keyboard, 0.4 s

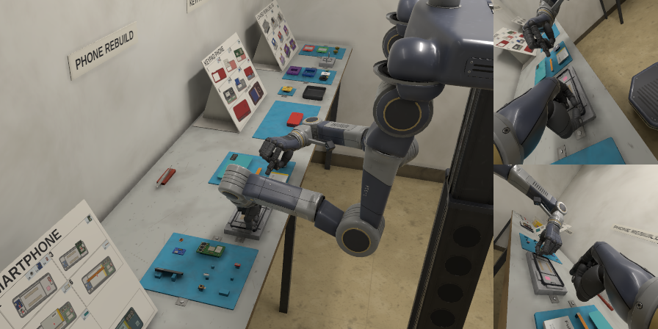R 82 758 1295, -51 67 -53, -47 -74 -48, 0, tips 21 44 80, 18 47 124, 6 43 74, -10 41 66, -22 39 60. L 38 821 1114, 1 100 3, -28 4 -96, 0, tips 17 -35 106, 19 -55 108, 6 -43 70, -10 -41 63, -21 -39 57. Base. Camera 849, 1 49 87, 100 -2 0

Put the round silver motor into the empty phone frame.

L> f3 w1 k1 l1
